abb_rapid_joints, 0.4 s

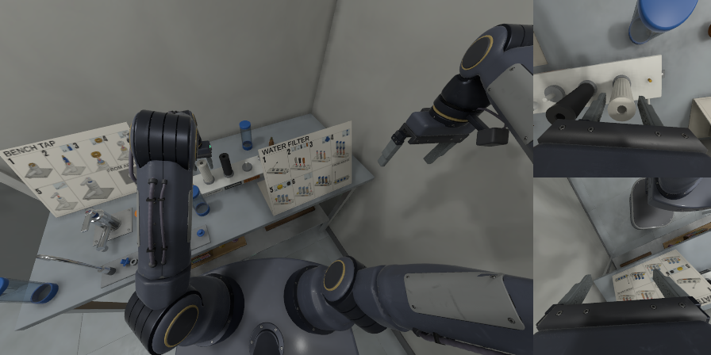R joints 34 -9 20 88 -16 95 -16, 316 -372 394, 0 0 -100, 0 100 0, 110. L joints -31 51 -52 80 21 62 -11, 551 228 137, 0 0 -100, -11 99 0, 57. Torso joints 574. Base. Camera 46 -6 719, 59 -4 -80, -7 -100 0
T_ROB_R: MoveAbsJ [33.9,-9.4,20.4,88.5,-16.2,95.2,-15.7], vmax, fine, tool0;
T_ROB_R: g_MoveTo 110.0;
T_ROB_L: MoveAbsJ [-30.5,51.4,-52.3,79.6,21.1,61.7,-11.2], vmax, fine, tool0;
T_ROB_L: g_MoveTo 57.3;
Set_torso [574.3];
Set_base [0.0,0.0,0.0];

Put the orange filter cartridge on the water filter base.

T_ROB_L: MoveAbsJ [-34.1,42.1,-56.2,79.7,15.5,69.4,-11.3], vmax, fine, tool0;
